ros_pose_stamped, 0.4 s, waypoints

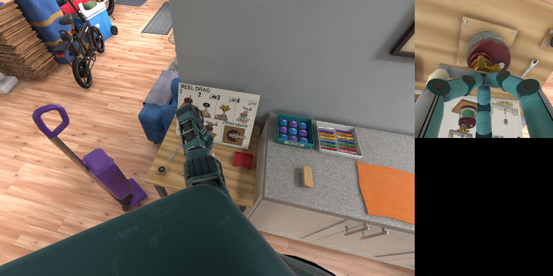R 214 495 159, -6 12 -99, -59 80 13, 6, tips 0 -11 153, 10 6 152, -10 6 152. Base. Head 66 54. Camera 60 67 897, 24 54 -81, 91 -41 0
pose: {position: {x: 0.2142, y: 0.4946, z: 0.1592}, orientation: {x: 0.311, y: -0.948, z: -0.063, w: 0.008}}
gripper: {position: 0.0057}
thumb: {thumb_x: 0.0000, thumb_y: -0.0111, thumb_z: 0.1526}
index: {index_x: 0.0096, index_y: 0.0056, index_z: 0.1519}
middle: {middle_x: -0.0097, middle_y: 0.0056, middle_z: 0.1523}
base: {forward: 0.0000, left: 0.0000, turn_left: 0.000}
head: {pan: 1.150, tilt: 0.942}

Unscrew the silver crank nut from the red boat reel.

pose: {position: {x: 0.2146, y: 0.4952, z: 0.1585}, orientation: {x: 0.694, y: -0.718, z: -0.042, w: 0.021}}
gripper: {position: 0.0000}
thumb: {thumb_x: 0.0000, thumb_y: -0.0052, thumb_z: 0.1502}
index: {index_x: 0.0032, index_y: 0.0019, index_z: 0.1482}
middle: {middle_x: -0.0033, middle_y: 0.0019, middle_z: 0.1483}
base: {forward: 0.0001, left: 0.0000, turn_left: -0.001}
head: {pan: 1.141, tilt: 0.941}
